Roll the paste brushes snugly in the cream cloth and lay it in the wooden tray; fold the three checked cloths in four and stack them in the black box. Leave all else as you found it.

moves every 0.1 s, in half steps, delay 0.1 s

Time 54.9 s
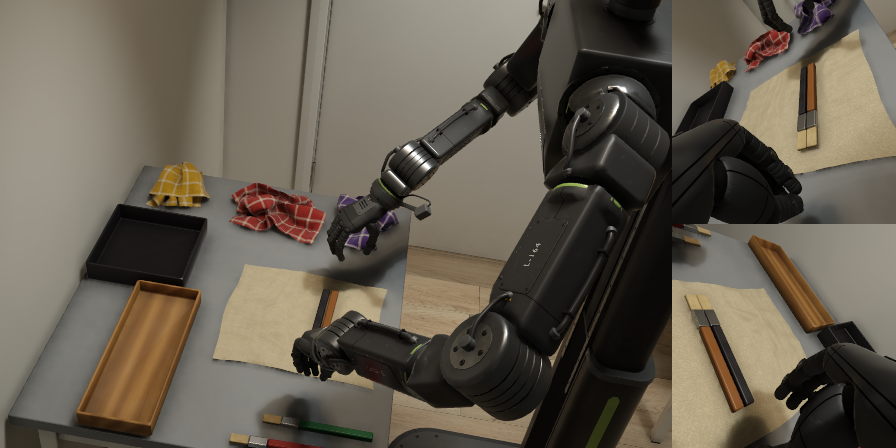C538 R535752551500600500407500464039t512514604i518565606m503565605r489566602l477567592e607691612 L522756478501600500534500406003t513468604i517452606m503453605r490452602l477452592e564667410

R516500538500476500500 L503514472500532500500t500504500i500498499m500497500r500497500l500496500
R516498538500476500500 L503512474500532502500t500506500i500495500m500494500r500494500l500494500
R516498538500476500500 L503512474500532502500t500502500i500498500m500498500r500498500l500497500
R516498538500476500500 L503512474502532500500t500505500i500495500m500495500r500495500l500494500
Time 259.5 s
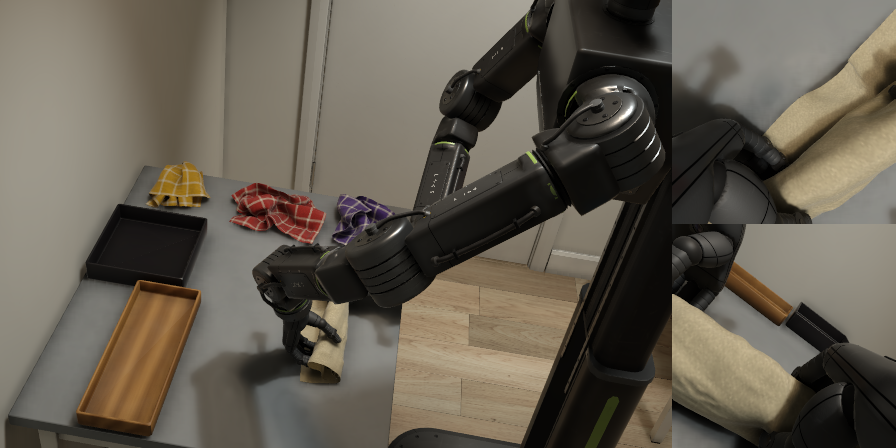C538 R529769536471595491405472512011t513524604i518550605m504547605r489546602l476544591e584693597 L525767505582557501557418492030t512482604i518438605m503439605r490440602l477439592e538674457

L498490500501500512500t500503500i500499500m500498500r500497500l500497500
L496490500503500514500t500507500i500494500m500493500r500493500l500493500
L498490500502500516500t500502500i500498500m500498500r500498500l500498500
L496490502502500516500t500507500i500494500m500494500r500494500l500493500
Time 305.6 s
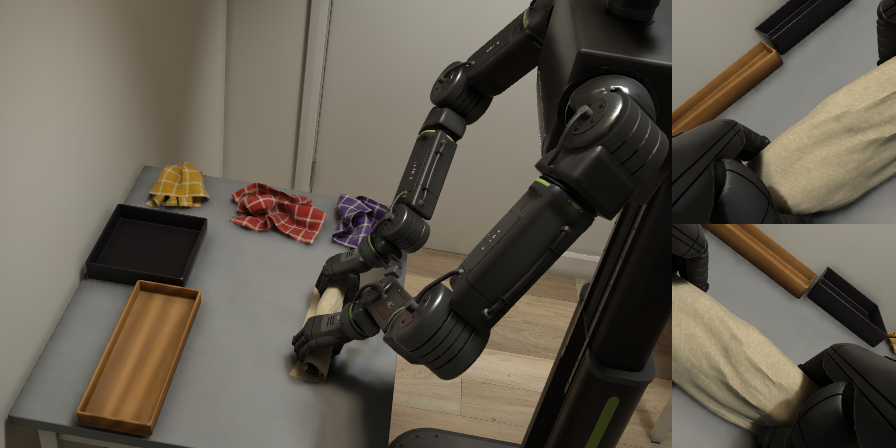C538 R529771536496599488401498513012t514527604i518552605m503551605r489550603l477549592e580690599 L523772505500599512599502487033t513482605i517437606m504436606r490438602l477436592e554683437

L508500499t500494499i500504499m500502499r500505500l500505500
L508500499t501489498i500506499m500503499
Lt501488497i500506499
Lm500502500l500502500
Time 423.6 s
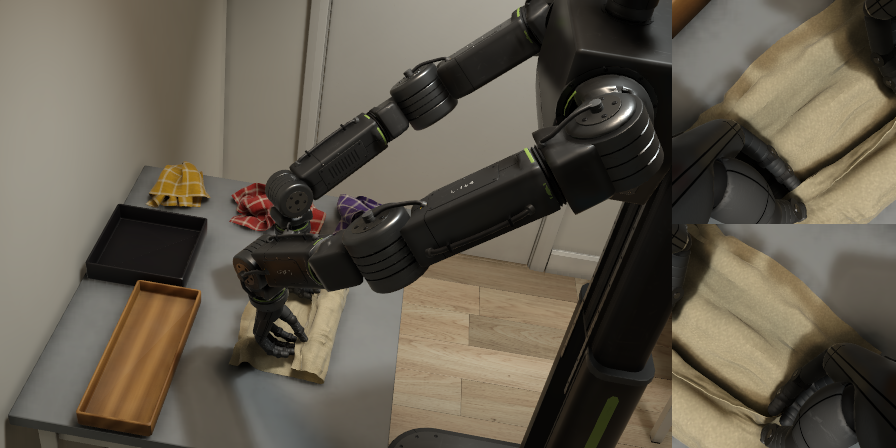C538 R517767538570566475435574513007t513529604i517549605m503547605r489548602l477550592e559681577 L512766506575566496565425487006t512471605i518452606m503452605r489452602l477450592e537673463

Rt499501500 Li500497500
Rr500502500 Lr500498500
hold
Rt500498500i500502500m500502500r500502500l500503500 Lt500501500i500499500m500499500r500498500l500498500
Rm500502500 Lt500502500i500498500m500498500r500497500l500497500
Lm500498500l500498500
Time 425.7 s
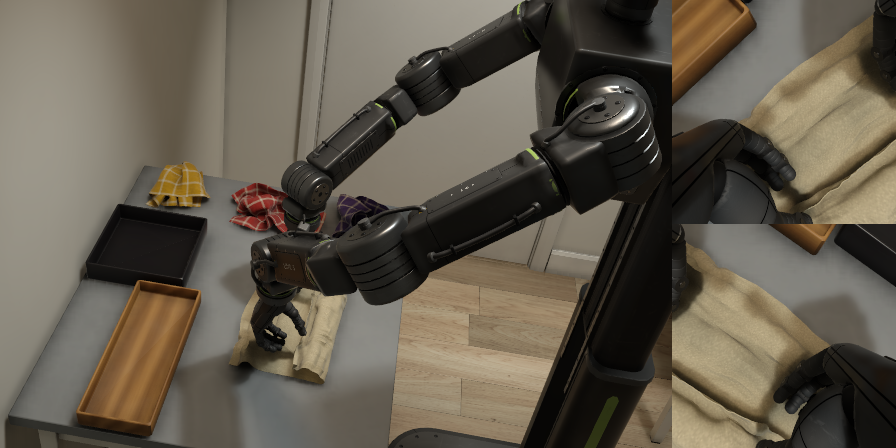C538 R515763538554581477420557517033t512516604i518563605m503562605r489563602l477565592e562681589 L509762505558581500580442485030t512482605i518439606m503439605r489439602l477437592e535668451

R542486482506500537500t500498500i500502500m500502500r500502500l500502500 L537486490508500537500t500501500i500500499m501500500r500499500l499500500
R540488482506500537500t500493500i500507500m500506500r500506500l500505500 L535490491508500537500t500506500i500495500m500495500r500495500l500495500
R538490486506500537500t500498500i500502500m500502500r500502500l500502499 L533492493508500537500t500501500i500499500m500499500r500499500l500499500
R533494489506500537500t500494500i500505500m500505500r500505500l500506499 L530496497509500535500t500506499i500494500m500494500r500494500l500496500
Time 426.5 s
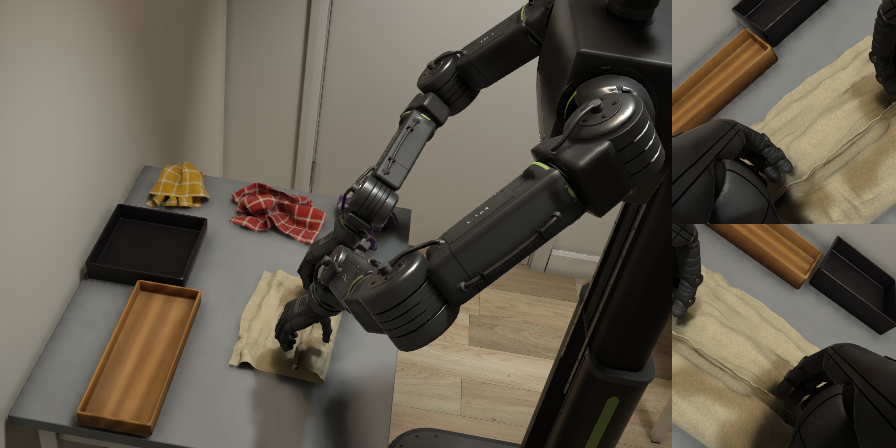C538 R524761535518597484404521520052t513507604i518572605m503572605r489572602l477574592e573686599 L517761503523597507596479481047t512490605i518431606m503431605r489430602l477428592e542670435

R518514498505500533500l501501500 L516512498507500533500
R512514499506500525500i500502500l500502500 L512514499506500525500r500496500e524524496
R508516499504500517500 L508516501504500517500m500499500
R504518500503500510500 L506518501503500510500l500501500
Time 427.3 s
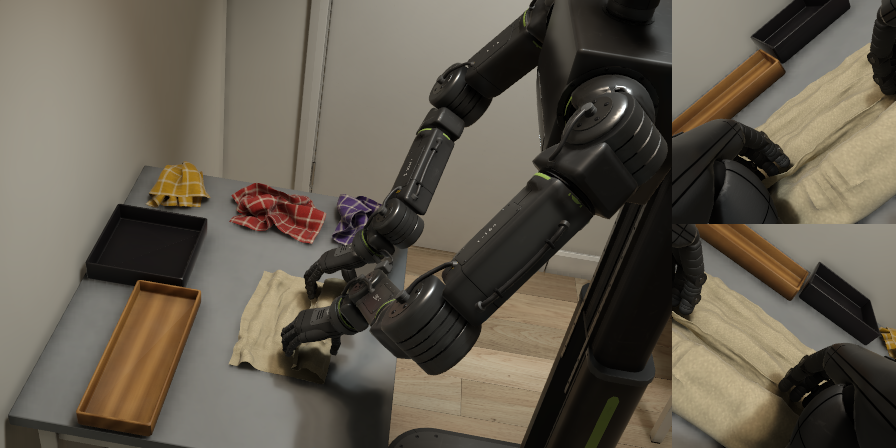C538 R526766534499599488402501520058t512504604i518575605m503575605r489575602l477575592e579691597 L519766503504599512598499481058t512496605i518425606m503425605r489425602l477425591e550677433

R504524500502500504500 L504524500499500506500l500500501
R502518500 L504518500l500499500
R502510500 L502510500l500498499
R502504500500500502500 Lr500502500l500499500
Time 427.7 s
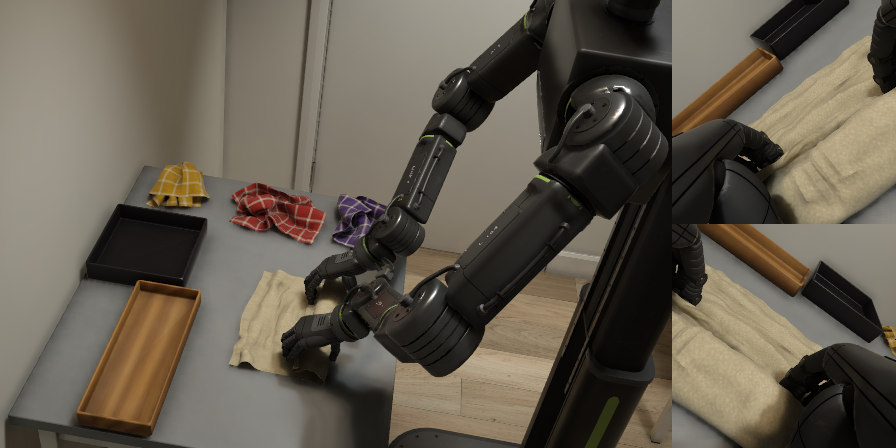C538 R526770534496599488402499520058t513504604i518575605m503575605r489575602l477575592e581692595 L519770503501599512598501481058t512496605i518425606m503425605r489425602l477426592e552680435

Lt501494500i499503500m500502500r500505500l500504500
Lt501487500i499507500m500504500
Lt501485499i500508500m500505499r500504500
Lt500491499i500506500m500505500r500505500l499504500
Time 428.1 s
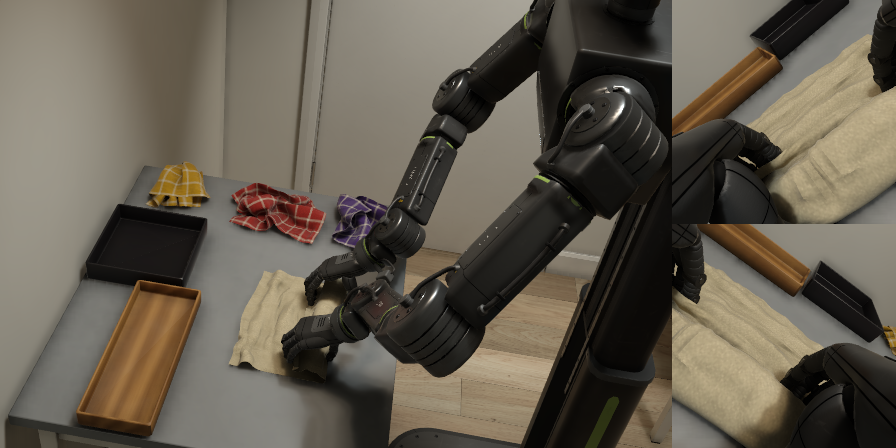C538 R526771534496599488402498520058t513504604i518575605m503575605r489575602l477575592e581692595 L519771503501599512598502481046t513488605i517430606m503428605r489429602l477429592e552680435

Lt500495499i500506500m500507500r500508500l499508500
Lt500498499m500506500r500501500l500508500
Lt500498500r500501500l500506500
Lt500498500m500503500r500501500
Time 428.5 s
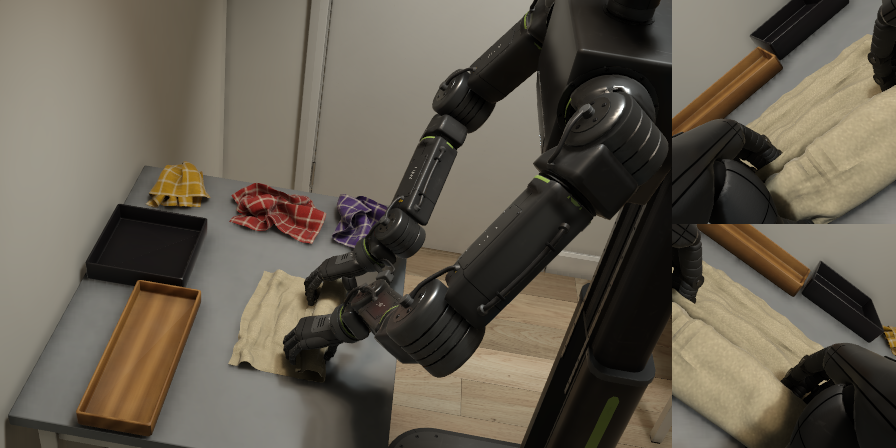C538 R526771534496599488402498520058t513504604i518575605m503575605r489575602l477575592e581692595 L519771503501599512598502481039t513486604i517435606m503434605r489433602l477437592e552680435

Lr500501500l500502500
Lt500498500
Rt500501500i500499500r500498500l500499500 Ll500501500
R502498500t500506500i500497500m500499500r500494500l500496500 Lt499500500i500499500m500500499r500499500l500497501
Rt500503500m500498500r500498500l500499500 L504500500m500499500l500495500
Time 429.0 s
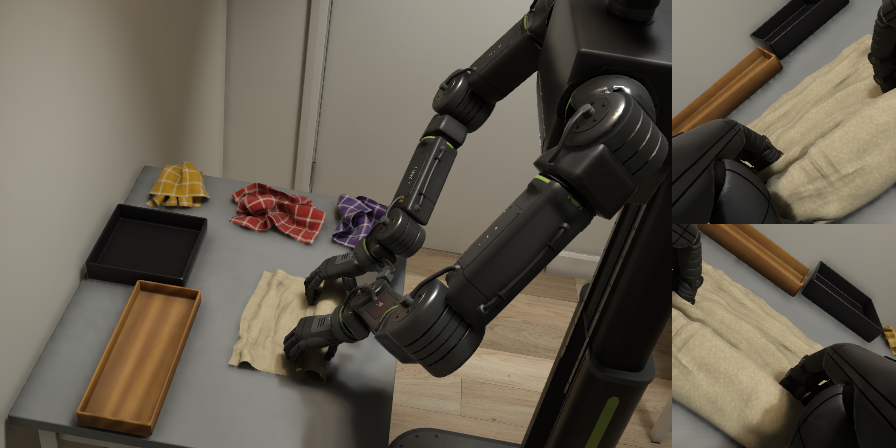C538 R526771534496599488402498520058t512504604i518575605m503575605r489575602l477574592e581692595 L519771503501599512598502481039t513487605i517436606m503435606r489434602l477439592e552680435

R504498500t500503500r500495500l499499499 Lt500505500i500494500m500494500r500495500l500489500
Rt500506500i500496500m500497500r500496500l499499499 L504498498i500494500m500494500
Rt500499500i500499500r500501500l499504499 L504498498
Rt500498500 Ll500498500
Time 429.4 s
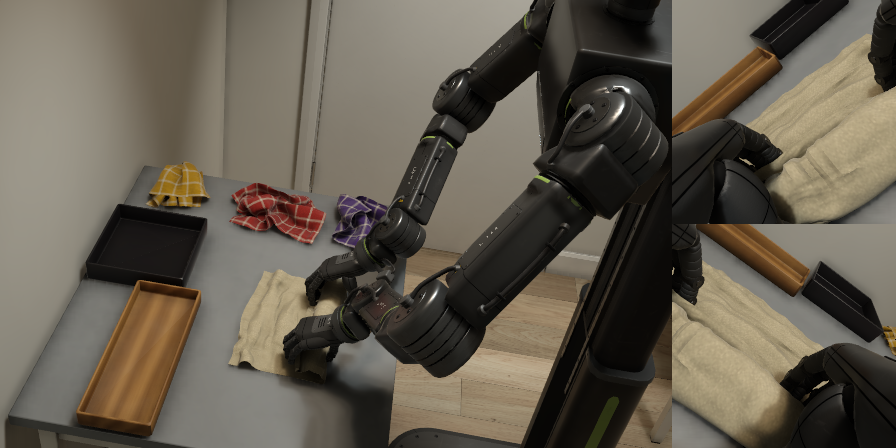C538 R527771534496599488402498520050t513509604i518571605m503573605r489569602l478568594e581692595 L520771503501599512598502481048t513491605i517431606m503430605r489430602l477429592e552680435

hold
Rt500501500i500499500r500499500 Lt500499500i500501500m500502500r500501500l500501500
Rt500501500m500499500l500502499 Lt500496500m500501500r500505500l500505500
R504500498t500503500i500498500m500497500r500497500l500502499 Lt500493500i500502500m500501500
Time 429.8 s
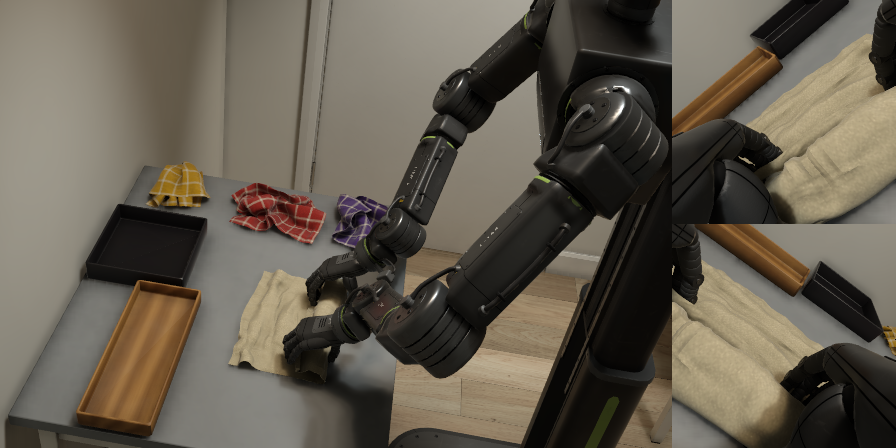C538 R527771534496599488402498520050t513508605i518570605m503571605r489571602l477571593e581692595 L520771503501599512598502481050t513492605i517429606m503429605r489429602l477428592e552680435

Rt500504500i500498500m500499500r500494500l500496499 Lm500501500l500503499
Rt500502500i500498500m500498500r500498500l499503499 Lt500495500i500503500m500503500r500503500l500503500
Rt500502500r500496500l499498499 L504500500t500496499i500503499r500503500l500503500
Rt500506500i500497500m500497500r500496500l500496499 Lt500495499i500503499m500504500r500501500l500503500
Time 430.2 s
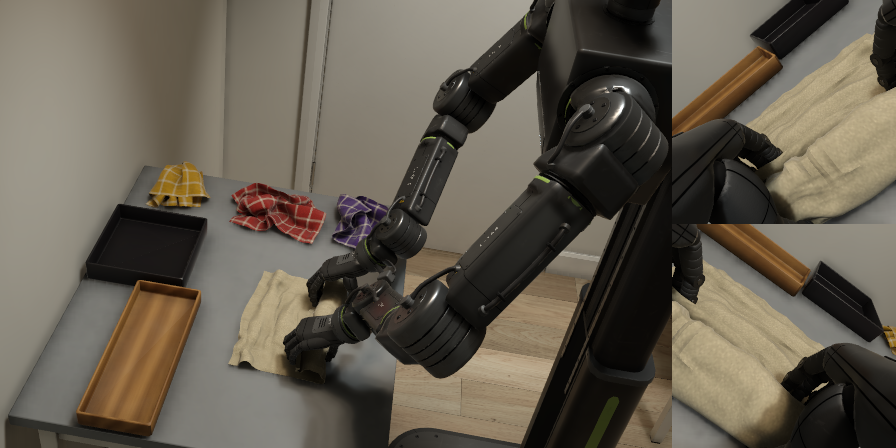C538 R527771534496599488402498520045t513511605i518568605m503569605r489567602l477570592e581692595 L520771503501599512598502481042t513486605i517432606m503431605r489434602l477433592e552680435

Ri500496500 Li500503500l500503500
Rt500505500i500496500m500497500r500496500l500496500 L502498500t500497500l500503500
Rr500495500l500497500 Li500501500
Rl500497500 Lt500498500m500502500
Rt500504500 Ll500501500
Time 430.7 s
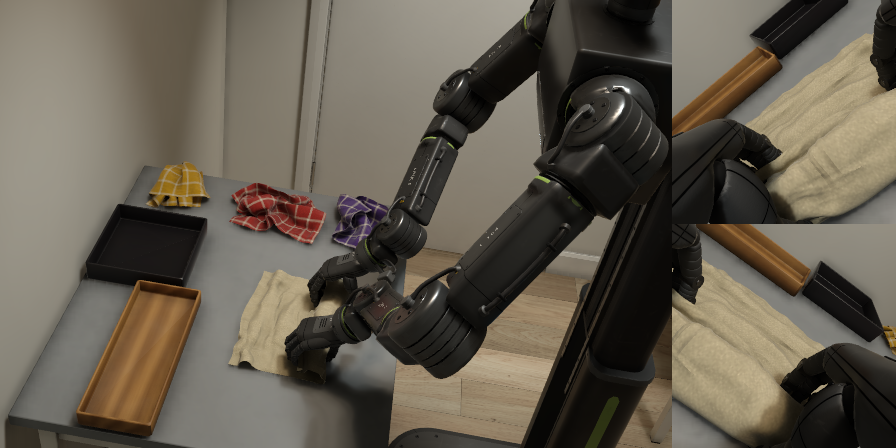C538 R527771534496599488402498520040t513513605i518566605m503566605r489564603l477564592e581692595 L520771503501599512598502481039t512486605i517434605m503433605r489433602l477437592e552680435

Rr501496499
Rt500503499l500499500 Lt500498500
hold
Ri500499500
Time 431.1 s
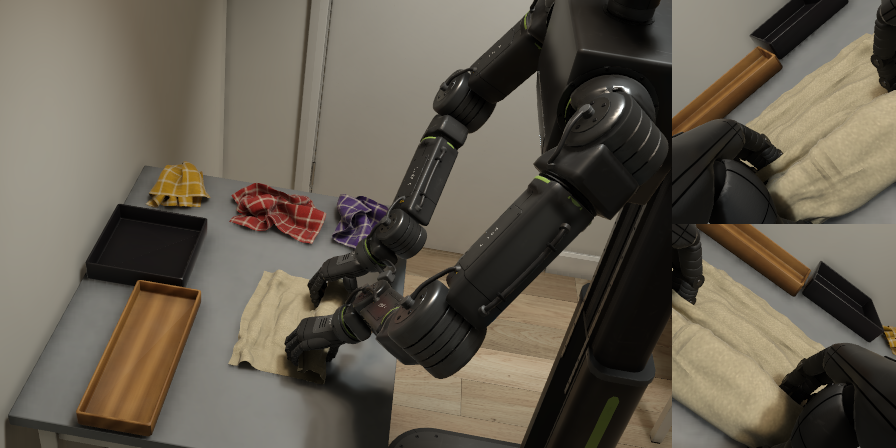C538 R527771534496599488402498520041t513512605i518565605m503565605r489563603l477562592e581692595 L520771503501599512598502481040t512486605i517434605m503434606r489433602l477438592e552680435

Rr500496500 Lt500498500
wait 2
Rt500503500r500497499l500501500 Lt500499500m500501500
Rt500502500i500502500m500501500r500501499l500504500 Lt500501500i500499500m500499500r500499500l500496500
R500498502t500499500i500503500m500503500r500505499l500507500 Lt500502500i500498501m500498500r500498500l500493500
Ri500504500r500506500l500507500 Lt500503500i500497501m500497500l500493500
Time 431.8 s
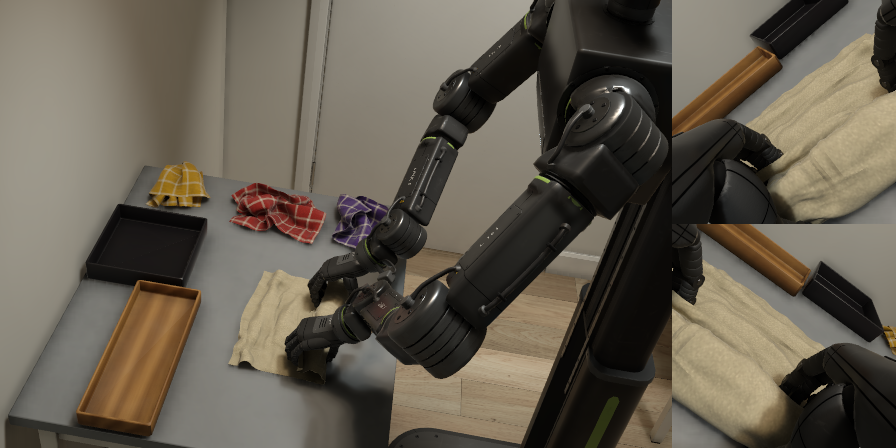C538 R527771534496599488402498520041t513511604i518565605m503565605r489563602l477563592e581692595 L520771503501599512598502481041t512487605i517434605m503434606r489433602l477437592e552680435

Rl500505500 Li500498500l500495500
Ri500501500l500503500
Rt500498500i500502500m500503500r500503500l500503500 L500498502t501503500i500498500m500498500r501497500l500497500
Li500498500
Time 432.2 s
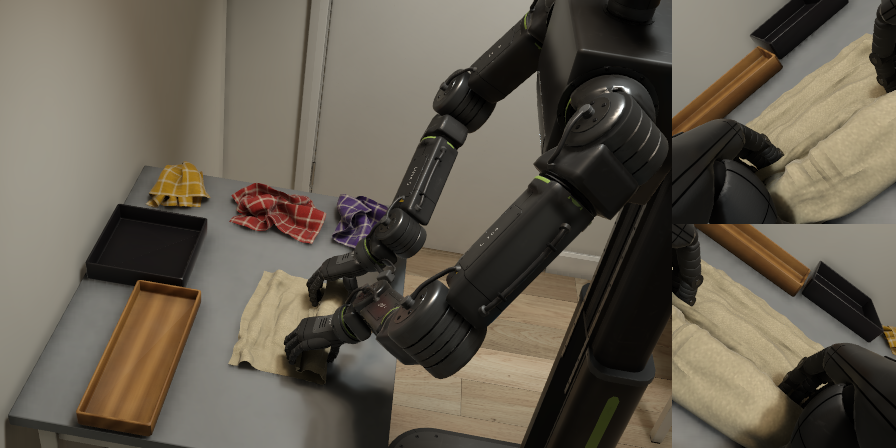C538 R527771534496599488402498520045t513510604i518569605m503568605r489569602l477570592e581692595 L520771503501599512598502481046t512490605i517431606m503431606r489432602l477429592e552680435

hold
hold
R500498500t500497500i500502500m500502500r500502500l500502500 L500498500t500502500i500498500m500498500r500498500l500498500
hold
Rt500498500i500502500
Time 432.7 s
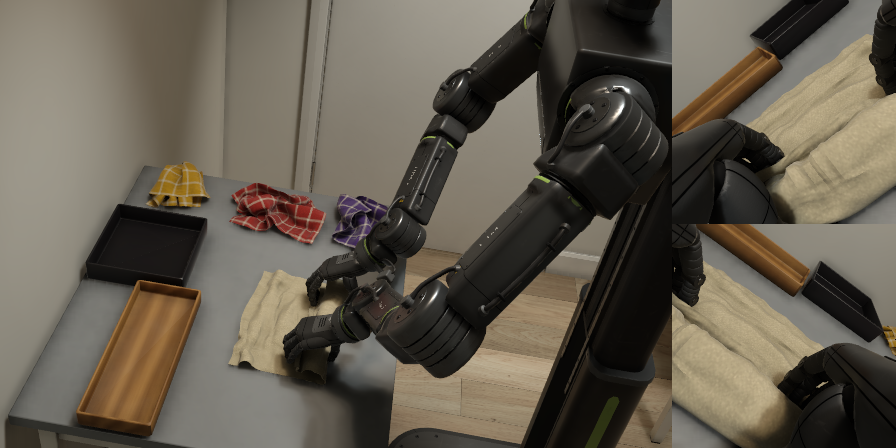C538 R527771534496599488402498520051t513507604i518571605m503572605r489572602l477574592e581692595 L520770503501599512598502481052t513493605i517429606m503429606r490428602l477425592e552680435

hold
R502494500l500501500 L502494500i500499500m500499500
R502486500 L502486500
R502474502t500499500i500501500m500501500r500501500 L500474500t500501500r500499500
R500462502e490488517 L500462502
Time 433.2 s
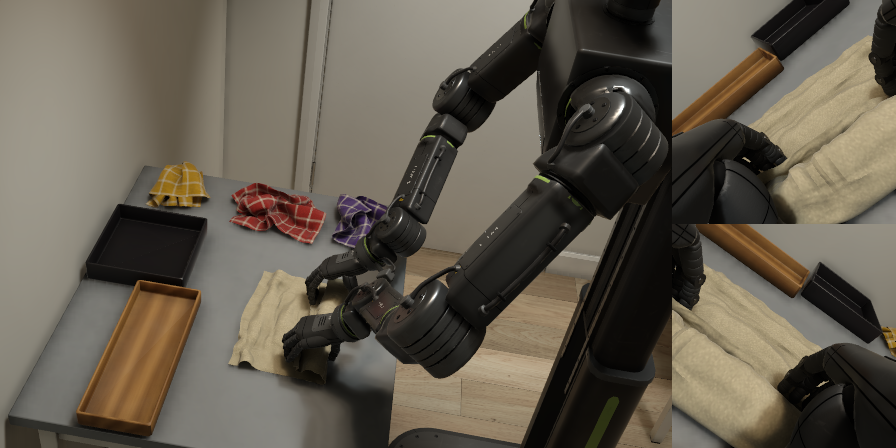C538 R527770534496599488402498520054t513506604i518572605m503572605r489573602l476575592e581692595 L520770503501599512598502481054t513494605i518427606m503427606r490427602l477425592e552680434

R500456500e488486519 L500456502i500499500m500499500l500499500
R500458502 L500456500
R494464501t500503500i500499500m500499500r500498500l501497500 L494462501m500501500r500504500l500503500e485478488
R480470504502500500500t500507500i500497500m500498500l501498500 L484472502t500495500i500502500m500502500r500506500l500506500e482482498
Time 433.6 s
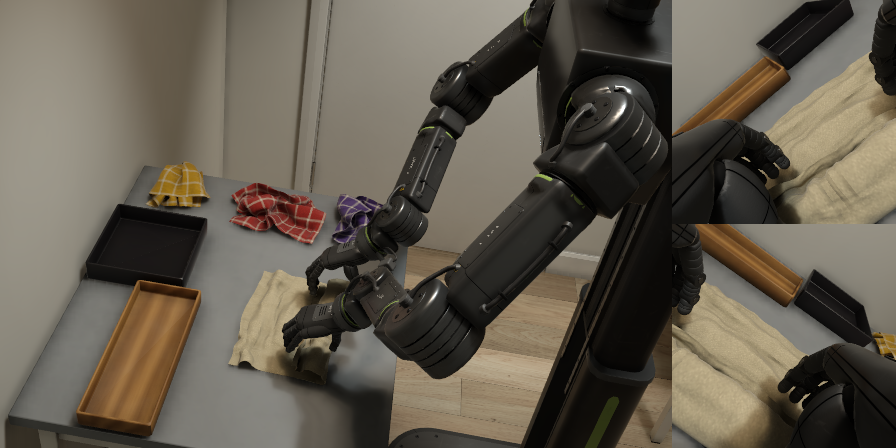C538 R526763534495599488402498520055t513505604i518573605m503573605r489574602l476575592e580690598 L519763503500599512598502481055t513494605i518426606m503427605r490426602l477425592e551677432

R459478510504498500500t500504500i500496500m500496500r500496500l500497500 L466478503498498502500t500499500i500501500r500501500l500501500e477482508
R434482516t500504500i500498500m500498500l499500499 L445484503t500497500i500504500m500503500r500501500l499500499
R418486518504498500500t500501500i500498500m500498500l499503499 L431486503496498502500t500497500m500505500r500502500l499502499
R414490518504498500500i500499500r500497500l499500498 L425490505496498502500i500504500
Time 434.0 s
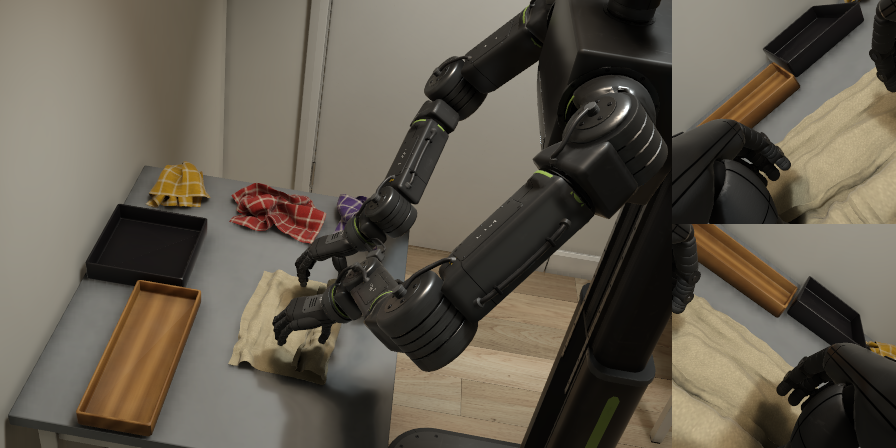C538 R519760536495599490402498519046t513511604i518570605m503570605r489570602l478569593e577688599 L513760503500599511598502481050t513492605i518429606m503430606r490430603l477429592e548674432

R418492518504498500500t500505500i500497500m500498500r500496500l499498498 L429492505496498502500t500496500i500504500m500505500r500504500l500503500
R428496517t500503500i500496500m500495500l500501499e462480482 L435496504i500504500
R440500514502498500500t500503500i500495500m500495500r500496500l500498499 L443500504498498502500t500496500i500505500m500503500r500504500l500503500
R446506515i500499500m500499500l500497500 L447506503t500499500i500502500
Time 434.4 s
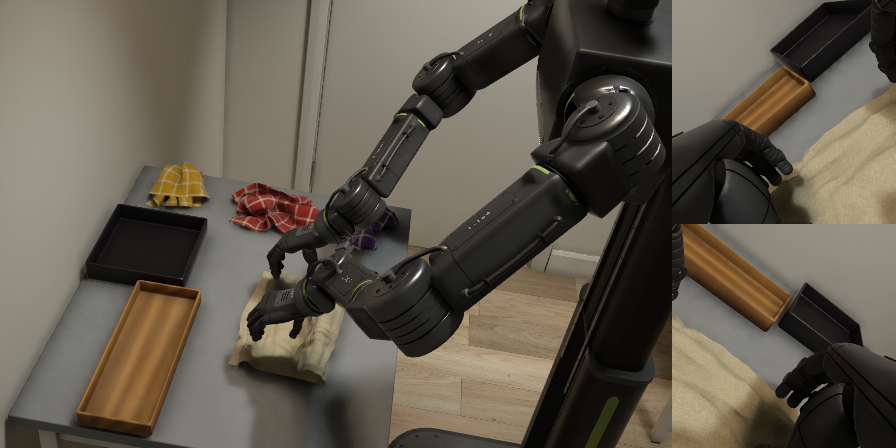C538 R506759538496600492402498518040t513514605i518566605m503566605r489566602l477569592e571686596 L502759504499600509598502482040t513488605i517434606m503435606r490434603l477432592e544672436

R450512515502498500500t500506499i500497499m500499499r500496500l500495500 L451512503498498500500t500494499i500503499m500503499r500503500l500503500
R454516514t500501500i500497500m500497500r500498500l500498500 L453516503498498500500t500496500i500503500m500503500l500502500e484502539
R458520514502498500500t500503500i500495500m500495500r500497500l500497500 L457522504t500499500i500501500m500501500r500503500l500503500e486504541
R463524512 L459526504498498502500t500495499i500504500m500502500e490508543
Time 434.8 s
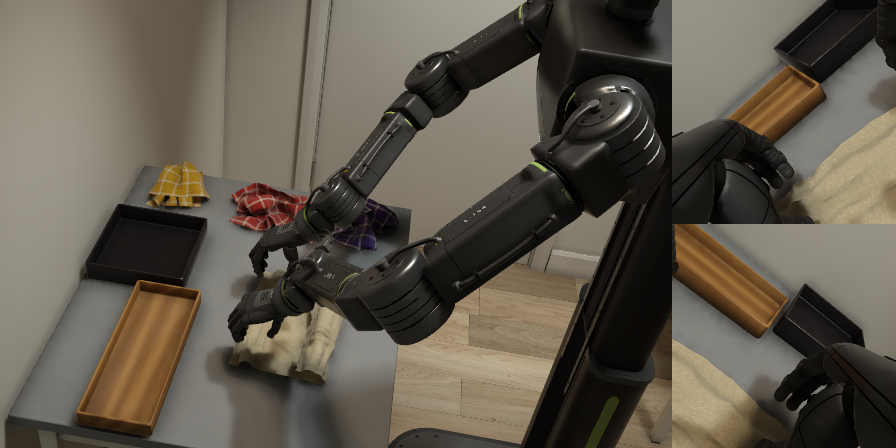C538 R498761541496600492401498517033t513517604i518563605m503564605r489562602l477564592e567684593 L494761504500600508599502483032t513483605i517438605m503438605r490438603l477436592e542672440

R471522511t500503500i500499500m501500500l500498500 L468522503t499498500i500503500m500502500
R483514506t500506499i500498500m500499500 L480514502t500496500l500501500
R494506503502500500500t500501500i500499500 Lt500501500
Rt500504499i500496499m500497499 Lt500501500
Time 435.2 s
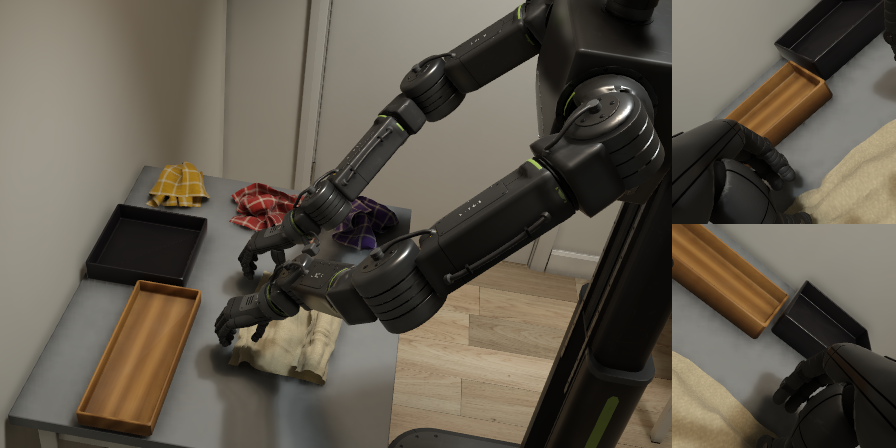C538 R493765542496600493401498517026t513521604i518559605m503561605r489560602l477562592e565684589 L489765505499600507599502484027t513480604i517441605m503440605r490440603l477438592e541674446

Rt500497501i500501500m500499500
Ri500501500 L502498500
hold
R504502500t500499500 L504502500
R508508501 L506508499
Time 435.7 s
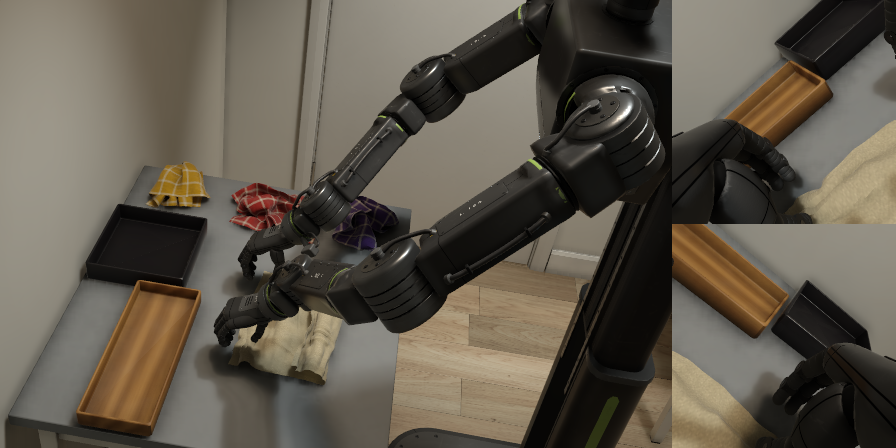C538 R493765542496600494401498517028t513519605i518559605m503560605r489560602l477562592e564684588 L488765505499600507599502484028t513481604i517441605m503440605r490440603l477438592e541674446

R512514499t500501500m500499500r500499500 L510514499t500499500m500501500r500501500
R514518499 L512516497
R514518499l500499500 L512518499l500501500
R512518499500500502500 L512518499
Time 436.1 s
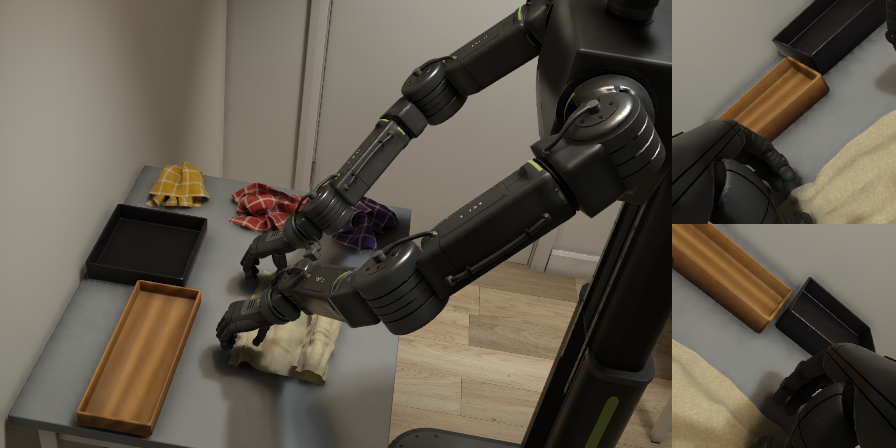C538 R495767542496600494401498517027t513520605i518559605m503559605r489559602l477562592e565685587 L490767504499600507599502484027t513480604i517441605m503441605r490440602l477438592e542675447

R514518497i500499500 L512518499
R514518497 L512518497
R512516499 L510514497
hold
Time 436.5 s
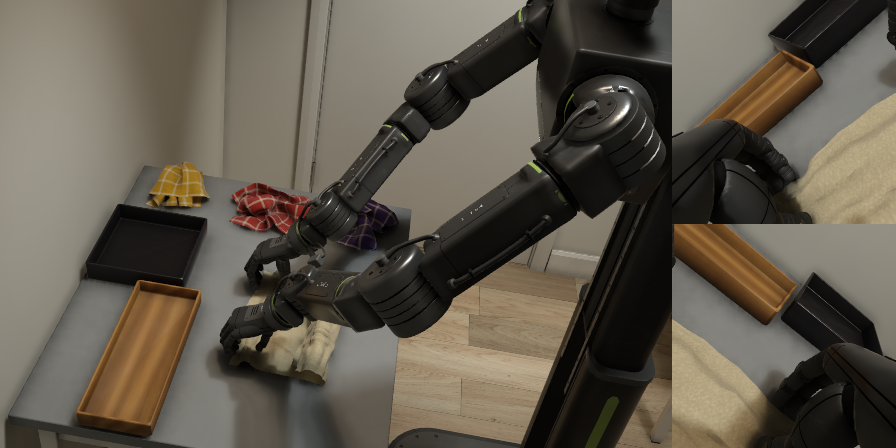C538 R496770542496600493401497517026t513520605i518559605m503559605r489559602l477561592e567686586 L491770504499600507599502484027t513480604i517441605m503441605r490441602l477439592e543677448

L504504498
hold
hold
hold
hold
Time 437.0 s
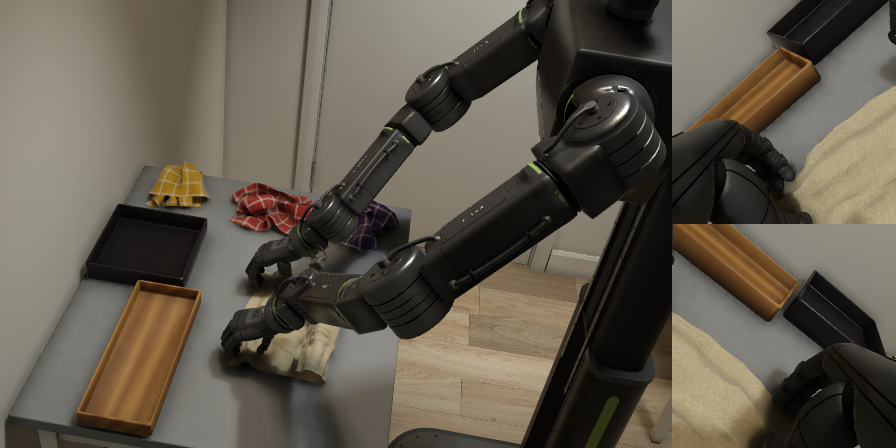C538 R497771542496600493401497516026t513520605i518558605m503559605r489559602l477561592e567687586 L492771504499600507599502484027t513480604i517441605m503441605r490441602l477439592e544678448

R502500500 L502502500
R502502500 L502504500
R502504500
R502506500 L502504502
L502506502
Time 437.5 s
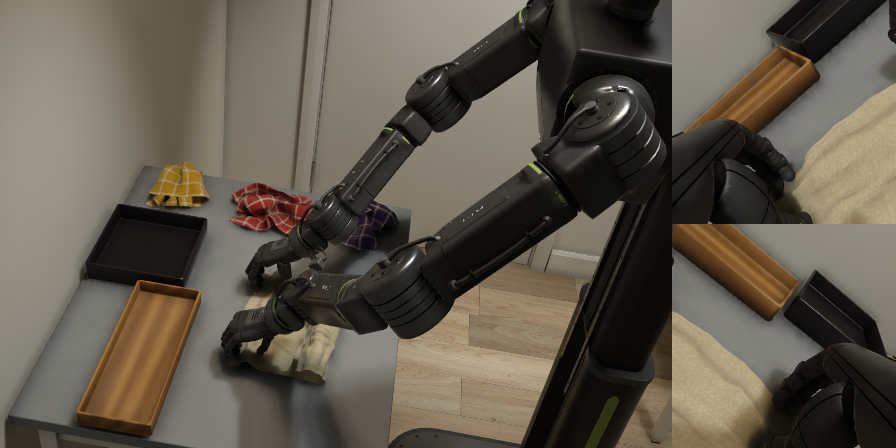C538 R497772542496600493401497516026t513520605i518558605m503559605r489559602l477561592e567687585 L492772504499600507599502484026t513480604i517441605m503441605r490441602l477439592e544678448

L502508502
hold
R502504500t500502500i500498500m500498500r500498500l500498500 L502506500t500498500i500503500m500502500r500502500l500502500
Rt500505499m500499500r500494500l500494500 L502504500500500502500t501492499i500505499r500506500l500506500
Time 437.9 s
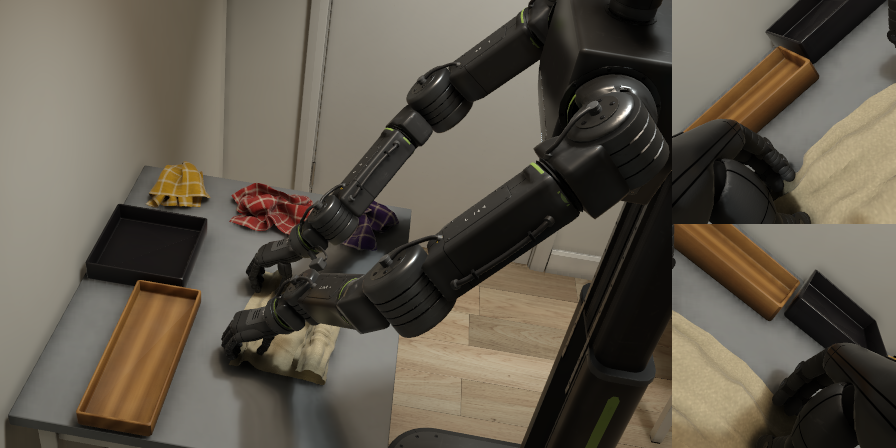C538 R497772542496600493401497516025t513521604i518558605m503559605r489559602l477561592e567687585 L492772504499600507599502484026t512480604i517441605m503441605r490441602l477439592e544678449

R504504500t501515496i500494499m500496499 L504504500t502481494i500510497m500505498
R504504500t503525492i500489497m500494498 L504504498t504472489i500515495m500508497r500505500l500505500
Rt503525490i499487496m500493498r500498500l500498500 Lm500507498l500503500
R508502501i499490496m500494498r500497500l500497500 L508502499t502488495i500508498m500505500r500503500l500503500
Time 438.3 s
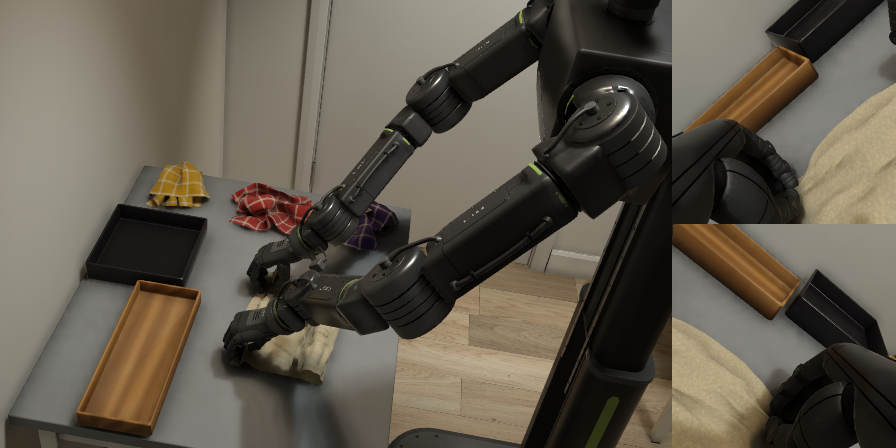C538 R497772541496600494401497516000t514539600i518549603m503553603r489554602l477555592e567687585 L492772504498600507599503484000t514462599i518451603m503448603r490447602l477445592e544679449

Ri500492497m500495499r500496500l500496500 Lt502488495i499510497m500504500r499503500l500503500
R508502499t501508496i500490497m500496500 L508502499t502488495r499504500l500503500
R506502499t502508496r500497500l500497500 Lt502487494i499513496m500505499r500504500l500504500
R506504499t502509496i499489497m500497500 L506504499r500503500
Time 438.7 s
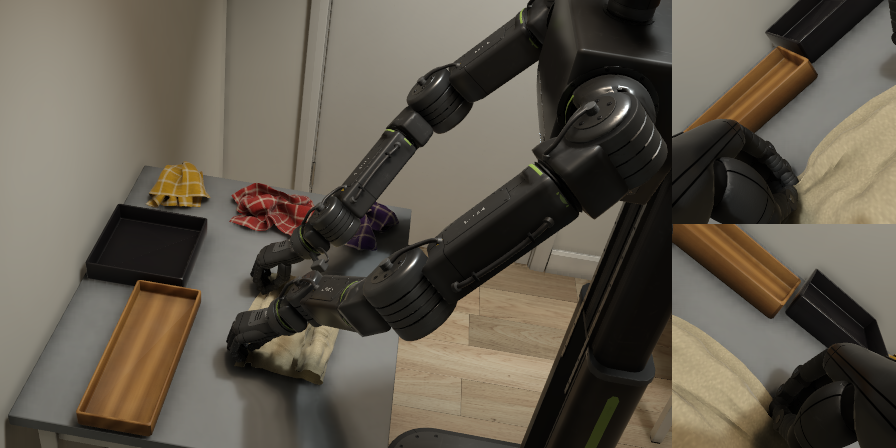C538 R498772541496600494401497516000t514544598i518549603m503548602r489550602l477552592e568687585 L492772504498600507599503484000t514460599i518450604m503451603r489450602l477449592e545679448

R506504499t502511495i499488496m500497499r500497500l500497500 L508504499t502486493i499515495m500505499r500503500l500503500
Lm501505499l500503500
R508504501t502512494i500487495m501497499r500497500l500497500 L508506499t502485492i499515494r500502500
Rm501496499 Li499516494m501505498r500502500
